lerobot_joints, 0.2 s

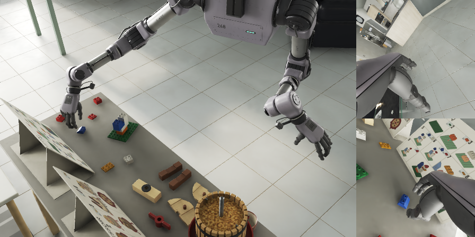R joints 10 48 60 75 -52 -49, 450 -619 56, 0 0 -100, 97 26 0, 48, tips 15 15 124, 23 78 125, 5 78 125, -11 40 66, -27 38 60. L joints -30 -1 125 -41 -94 69, 203 379 111, -18 7 -98, -23 -97 -3, 96, tips 15 12 123, 26 -105 124, 5 -106 125, -16 -106 122, -40 -102 103. Torso joints 496. Base. Camera 1364 515 1212, -64 -41 -65, -50 87 -5
{"right_j1.pos": 9.7, "right_j2.pos": 47.7, "right_j3.pos": 60.3, "right_j4.pos": 75.2, "right_j5.pos": -51.8, "right_j6.pos": -48.7, "right_grip.pos": 50, "right_thumb_x.pos": 14.6, "right_thumb_y.pos": 15.3, "right_thumb_z.pos": 124.1, "right_index_x.pos": 23.3, "right_index_y.pos": 77.8, "right_index_z.pos": 125.1, "right_middle_x.pos": 5.0, "right_middle_y.pos": 78.1, "right_middle_z.pos": 125.2, "right_ring_x.pos": -11.3, "right_ring_y.pos": 40.3, "right_ring_z.pos": 66.1, "right_little_x.pos": -27.0, "right_little_y.pos": 37.5, "right_little_z.pos": 59.5, "left_j1.pos": -30.1, "left_j2.pos": -1.2, "left_j3.pos": 125.0, "left_j4.pos": -41.2, "left_j5.pos": -93.5, "left_j6.pos": 69.0, "left_grip.pos": 100, "left_thumb_x.pos": 15.0, "left_thumb_y.pos": 12.0, "left_thumb_z.pos": 123.1, "left_index_x.pos": 25.9, "left_index_y.pos": -105.4, "left_index_z.pos": 124.4, "left_middle_x.pos": 5.0, "left_middle_y.pos": -106.2, "left_middle_z.pos": 125.3, "left_ring_x.pos": -16.1, "left_ring_y.pos": -106.4, "left_ring_z.pos": 121.7, "left_little_x.pos": -39.7, "left_little_y.pos": -102.0, "left_little_z.pos": 103.2, "t1.pos": 496.4, "forward.pos": 0.0, "left.pos": 0.0, "turn_left.pos": 0.0}

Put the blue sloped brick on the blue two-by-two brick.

{"right_j1.pos": 10.4, "right_j2.pos": 46.4, "right_j3.pos": 58.8, "right_j4.pos": 74.8, "right_j5.pos": -51.6, "right_j6.pos": -50.4, "right_grip.pos": 50, "right_thumb_x.pos": 15.3, "right_thumb_y.pos": 15.6, "right_thumb_z.pos": 124.3, "right_index_x.pos": 23.3, "right_index_y.pos": 77.4, "right_index_z.pos": 125.2, "right_middle_x.pos": 5.0, "right_middle_y.pos": 77.8, "right_middle_z.pos": 125.3, "right_ring_x.pos": -11.3, "right_ring_y.pos": 40.3, "right_ring_z.pos": 66.4, "right_little_x.pos": -27.2, "right_little_y.pos": 37.6, "right_little_z.pos": 59.3, "left_j1.pos": -30.1, "left_j2.pos": -1.1, "left_j3.pos": 125.1, "left_j4.pos": -41.1, "left_j5.pos": -93.6, "left_j6.pos": 69.1, "left_grip.pos": 100, "left_thumb_x.pos": 15.0, "left_thumb_y.pos": 11.9, "left_thumb_z.pos": 123.1, "left_index_x.pos": 25.9, "left_index_y.pos": -105.4, "left_index_z.pos": 124.4, "left_middle_x.pos": 5.0, "left_middle_y.pos": -106.2, "left_middle_z.pos": 125.3, "left_ring_x.pos": -16.1, "left_ring_y.pos": -106.4, "left_ring_z.pos": 121.7, "left_little_x.pos": -39.7, "left_little_y.pos": -102.0, "left_little_z.pos": 103.2, "t1.pos": 496.4, "forward.pos": 0.0, "left.pos": 0.1, "turn_left.pos": 0.0}
